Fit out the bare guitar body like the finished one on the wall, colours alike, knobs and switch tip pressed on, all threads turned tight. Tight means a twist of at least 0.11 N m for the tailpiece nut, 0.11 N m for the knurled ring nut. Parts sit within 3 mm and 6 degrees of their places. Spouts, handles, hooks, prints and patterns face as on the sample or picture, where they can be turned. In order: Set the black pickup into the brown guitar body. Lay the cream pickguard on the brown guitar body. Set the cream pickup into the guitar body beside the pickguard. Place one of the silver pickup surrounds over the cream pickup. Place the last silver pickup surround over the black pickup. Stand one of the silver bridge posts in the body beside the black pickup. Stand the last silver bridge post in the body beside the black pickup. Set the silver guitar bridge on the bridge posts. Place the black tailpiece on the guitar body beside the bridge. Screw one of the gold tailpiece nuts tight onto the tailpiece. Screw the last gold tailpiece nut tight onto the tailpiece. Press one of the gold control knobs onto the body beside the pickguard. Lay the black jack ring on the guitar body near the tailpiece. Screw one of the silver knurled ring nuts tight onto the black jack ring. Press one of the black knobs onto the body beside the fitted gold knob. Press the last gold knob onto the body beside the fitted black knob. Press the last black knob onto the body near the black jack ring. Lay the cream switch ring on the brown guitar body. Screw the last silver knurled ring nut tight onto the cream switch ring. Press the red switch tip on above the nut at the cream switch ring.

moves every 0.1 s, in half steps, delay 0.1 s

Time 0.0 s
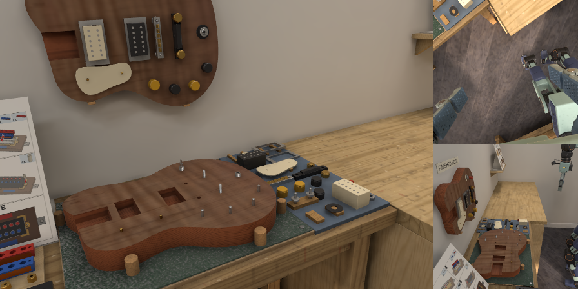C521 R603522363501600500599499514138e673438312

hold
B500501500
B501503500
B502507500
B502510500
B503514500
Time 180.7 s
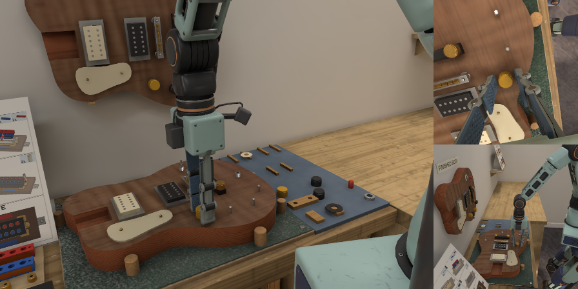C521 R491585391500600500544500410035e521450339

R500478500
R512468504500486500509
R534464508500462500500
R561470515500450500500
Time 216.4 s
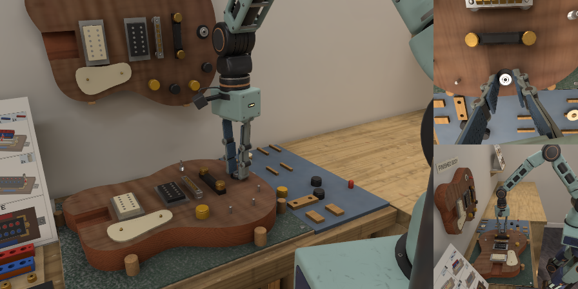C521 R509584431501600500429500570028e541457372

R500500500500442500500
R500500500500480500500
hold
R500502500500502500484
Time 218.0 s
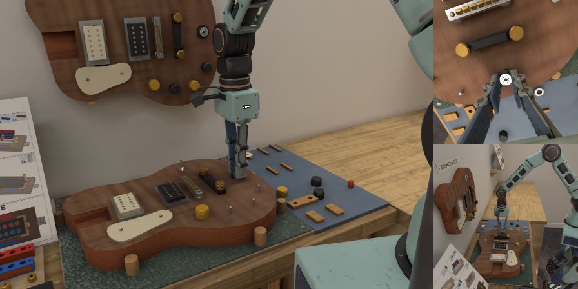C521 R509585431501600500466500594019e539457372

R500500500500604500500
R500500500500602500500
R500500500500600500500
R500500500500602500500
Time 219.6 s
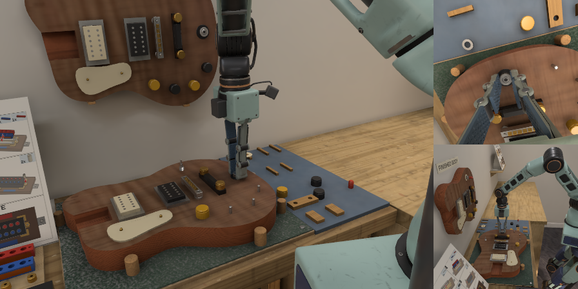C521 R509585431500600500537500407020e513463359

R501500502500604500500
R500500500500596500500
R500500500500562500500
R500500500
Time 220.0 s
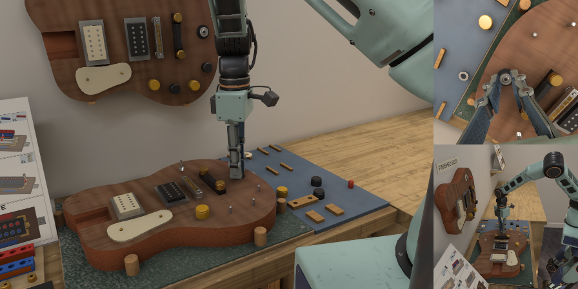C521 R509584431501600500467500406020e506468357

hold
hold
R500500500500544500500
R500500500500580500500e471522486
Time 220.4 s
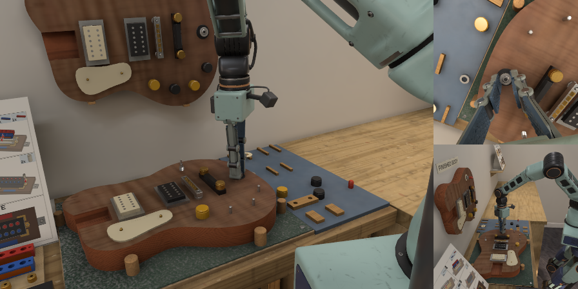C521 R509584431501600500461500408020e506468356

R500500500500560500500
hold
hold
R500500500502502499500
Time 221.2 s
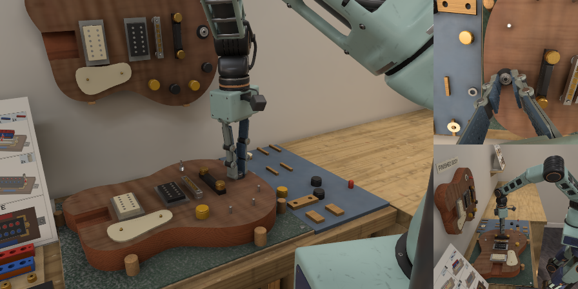C521 R509584431501600500431501427021e502471355

hold
hold
R500498500
R502488499500498500500
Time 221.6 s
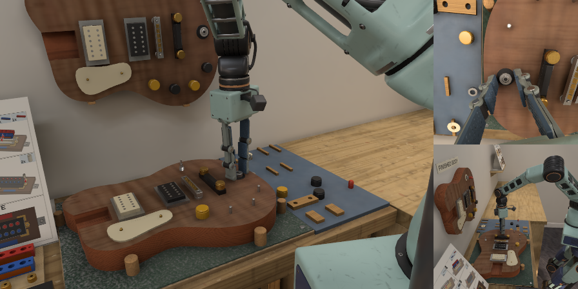C521 R509584431501600500431501427032e502471355

R504476499500492500503
R528472503500472500500
R554474509500450500500
R584482513500444500500
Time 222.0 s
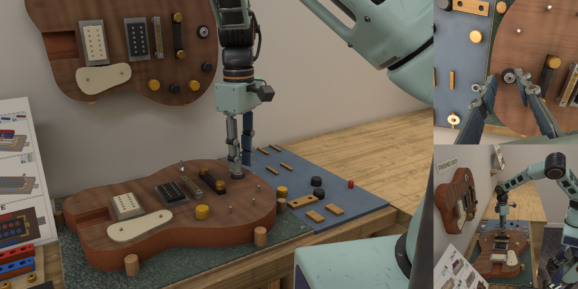C521 R513580431501600500443501418035e504468354

R597492514500448500500
R601500514500446500500
R604502514500442500500
R604508514499440498500e553492539
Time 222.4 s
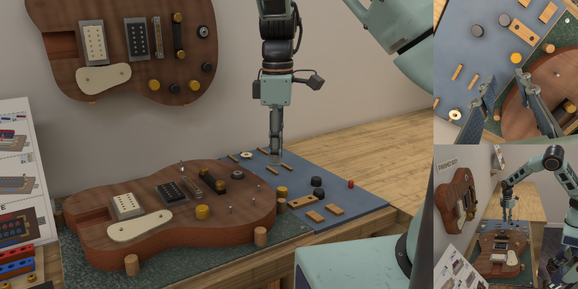C521 R534578435500600501482501402035e517461361

R599516515499440498500e550500541
R578532512499436498500e546504543
R557544510500436500500e540508541
R529542504500454500500
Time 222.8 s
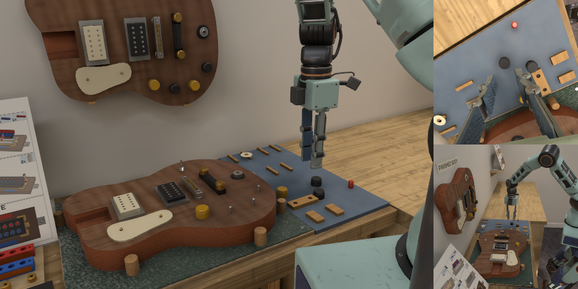C521 R554583437500600500529500404035e529460370

R510532500502476499500
R500516500502490499500
hold
hold
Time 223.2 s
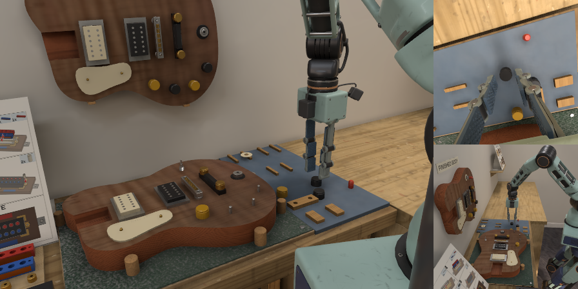C521 R556589438500600500545500411035e532463375

R499514498
R499526498
R500528500
R501520502
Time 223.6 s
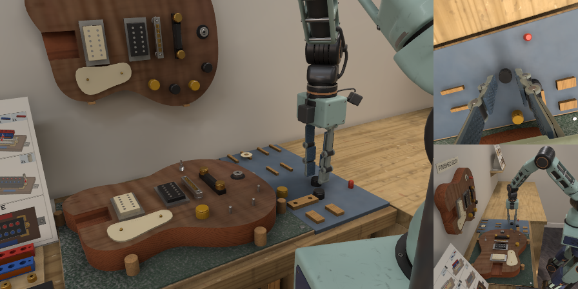C521 R556593438500600500545500411035e532464376

R500510500
R500504500
hold
R500500500500500500480
hold
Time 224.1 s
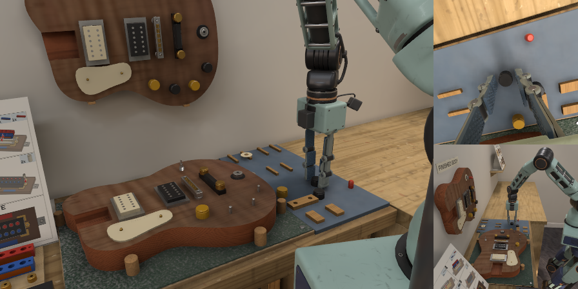C521 R556595438500600500545500411035e532465378

hold
hold
hold
hold
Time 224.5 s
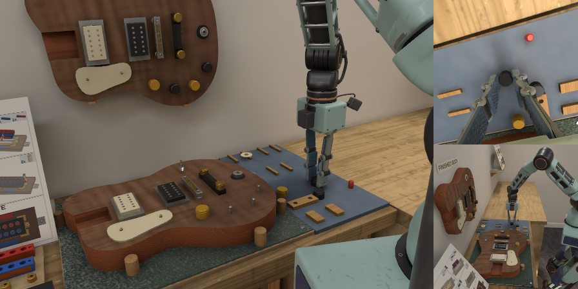C521 R556595438500600500545500411024e532465378

hold
hold
R500484500
R500466500
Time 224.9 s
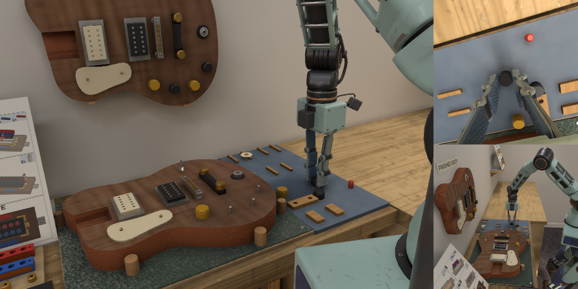C521 R556595438500600500545500411024e532465378

R494438494
R485418488
R465418470
R446436452
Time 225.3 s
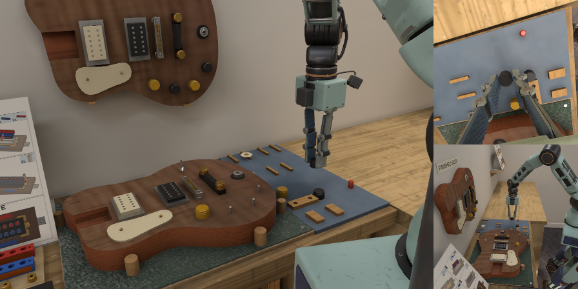C521 R554580436500600501545501410024e532458370

R430460439
R422484432
R418498430e483480439
R417500431
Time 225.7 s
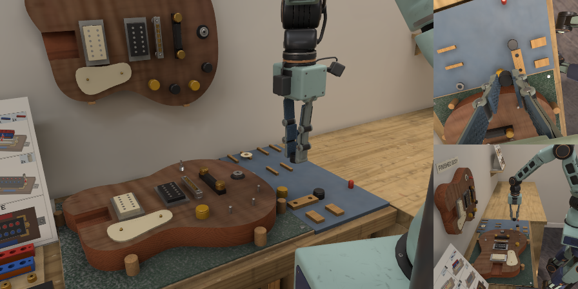C521 R538573422501600501545500410024e531450354

R416500429
R417502428
R418502430
R418502430
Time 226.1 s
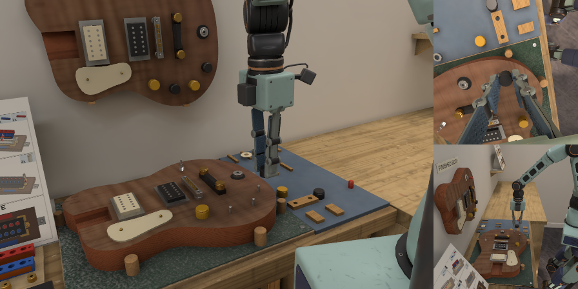C521 R520573407501600501544500410024e529446341

R426506437
R436510444
R460516466
R482518483
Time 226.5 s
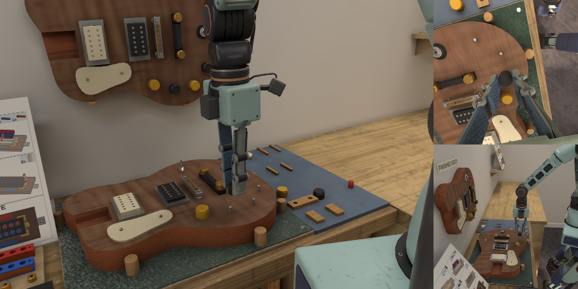C521 R505575394501600501545500411024e527445333

R495518496
R500516500
hold
hold
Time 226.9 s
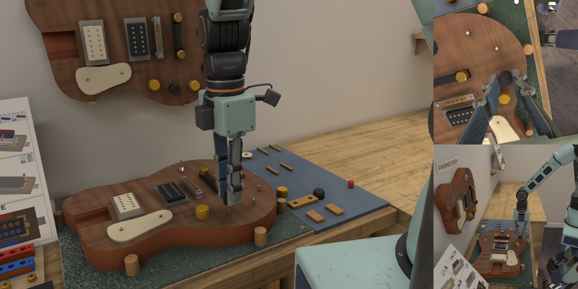C521 R504578393500600500544500410024e525447333

R500500500
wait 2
R500504500
R500506500
R500508500
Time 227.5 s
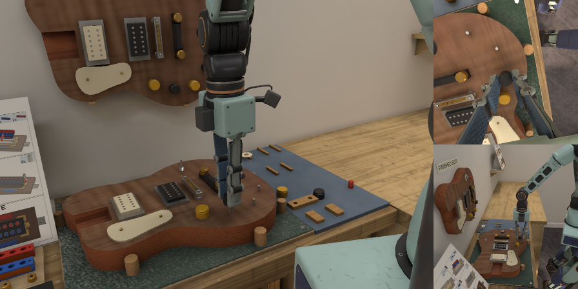C521 R504579393500600500545500410024e524447334

R500508500
R500508500
R500508500
R500514500
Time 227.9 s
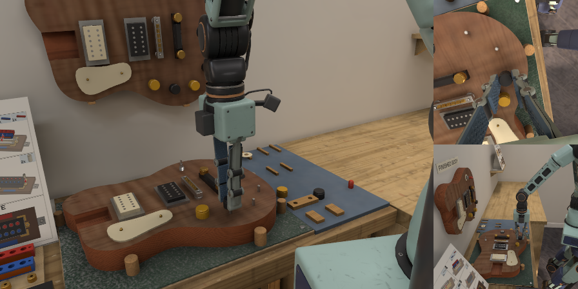C521 R504580393500600500545500411024e523448334

R500520500
R500522500
R500520500
R500522500
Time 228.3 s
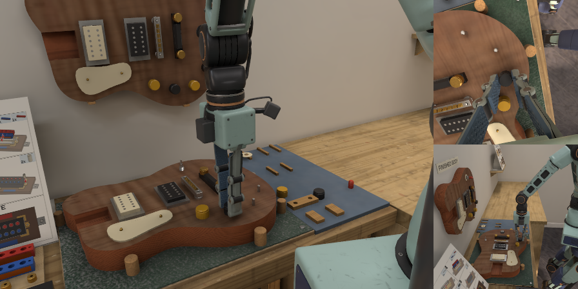C521 R504584393500600500545500411024e521449336

R500524500
R500522500
hold
hold
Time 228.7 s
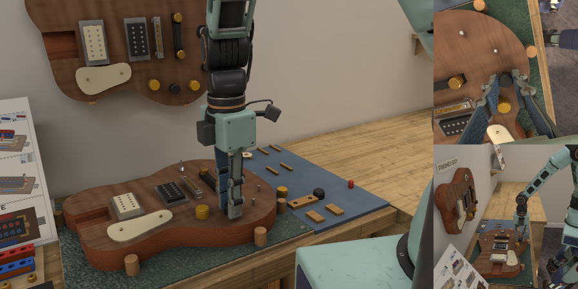C521 R504585393500600500545500410024e520450337

hold
R500510500e489508498
R500506500
R500502500
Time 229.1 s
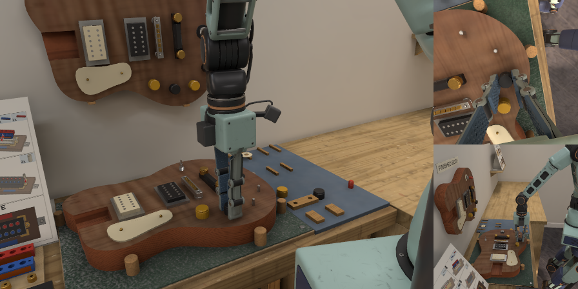C521 R504585393500600500545500410024e520450336

R500498500
hold
hold
R500498500500500500511
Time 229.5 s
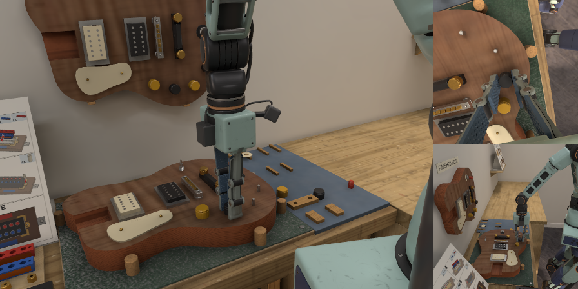C521 R504585393500600500545500410024e520450336

hold
hold
hold
R500492500
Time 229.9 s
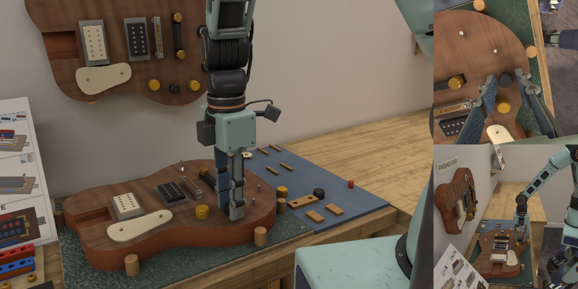C521 R504585393500600500545500410035e520450336

R500478500
R507462507
R520448523
R538454542
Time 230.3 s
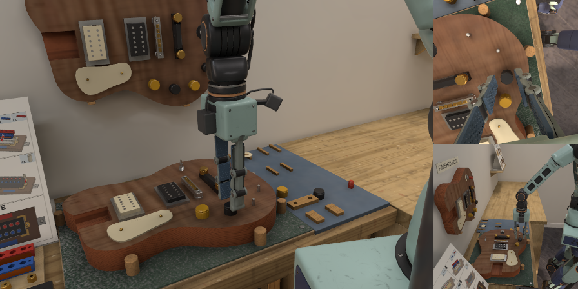C521 R505579394500600500545500410035e523448334

R557476566
R567496578
R571502580
R573506579
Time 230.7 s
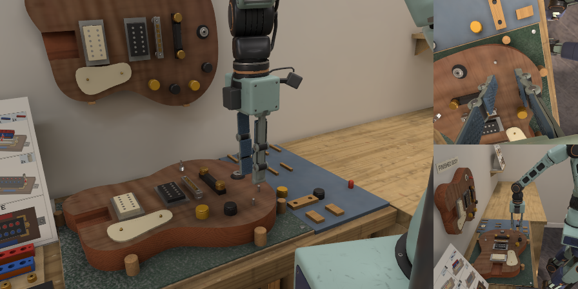C521 R517574408500600500545500410035e527447340

R571518580
R558538567
R546562551
R527564530
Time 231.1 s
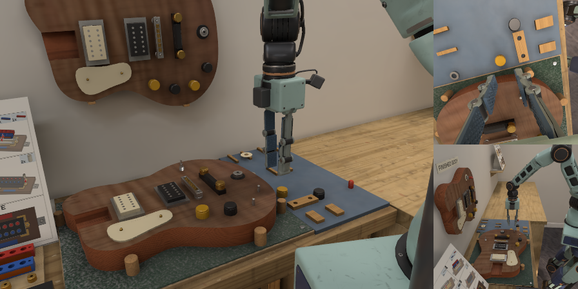C521 R532580424500600499545499410035e526453355

R511550512
R501528502
R499512498
hold
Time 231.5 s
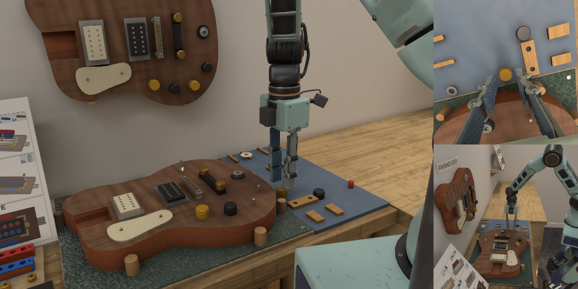C521 R534589427500600500545500411035e524459364

hold
hold
R500512500
R500524500
R500528500
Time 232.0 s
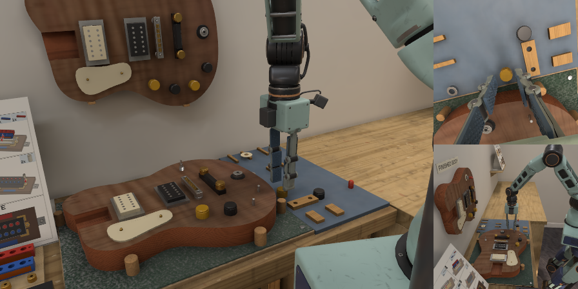C521 R534590427500600500545500411035e524459364

R499522498
R500512500
hold
R500500500
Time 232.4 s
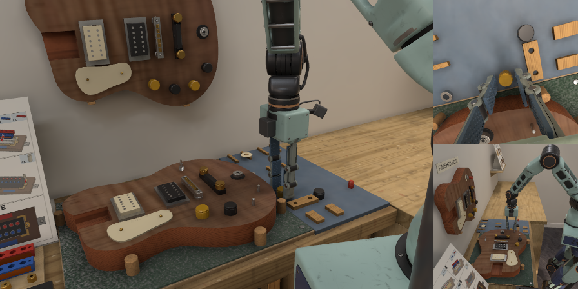C521 R534595427500600500545500411035e523461367

R500500500500500500480
R500500500
hold
hold
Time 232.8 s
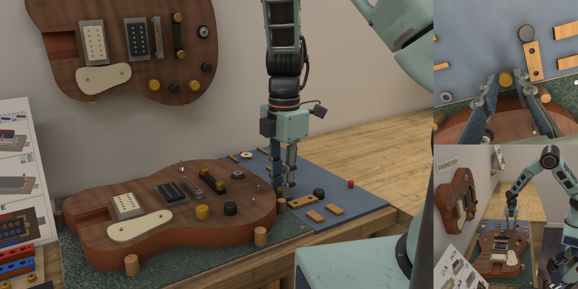C521 R534595427500600500545500411024e523461367

hold
hold
hold
hold
R500488500
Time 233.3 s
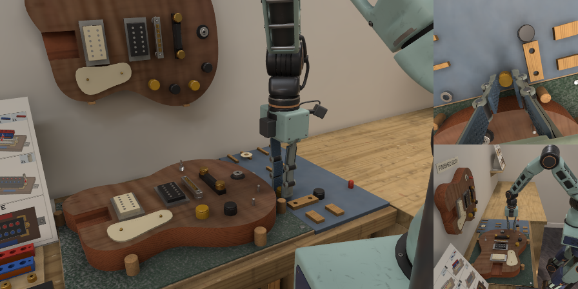C521 R534595427500600500545500411024e523461367

R500472500e496490483
R499448498
R494426494
R488416482
